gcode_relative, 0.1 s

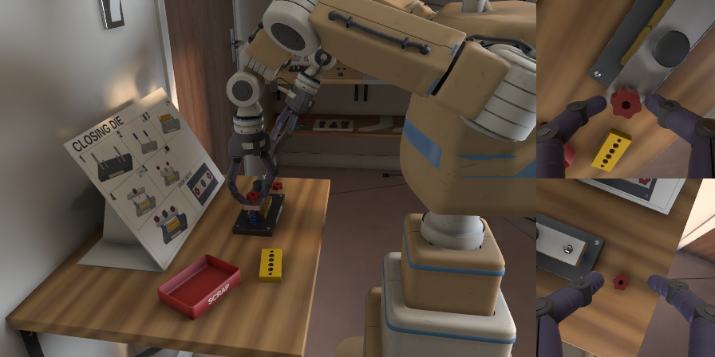R 417 -160 915, 47 18 -87, 35 -94 0, 40, tips 0 -28 146, 0 28 146. L 430 52 870, 0 1 -100, -78 -63 0, 35, tips 0 26 146, 0 -26 147. Base. Camera 211 862 1301, 20 -88 -43, -98 -20 -4

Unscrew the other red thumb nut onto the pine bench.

T1 G91 G1 X0.0 Y0.0 Z0.0 A0.0 B0.0 C0.0 S39.9
T2 G91 G1 X0.0 Y0.0 Z0.0 A0.0 B0.0 C0.0 S30.3
T2 M100 (thumb) 0.0 -4.3 0.0
T2 M100 (index) 0.0 4.6 0.1
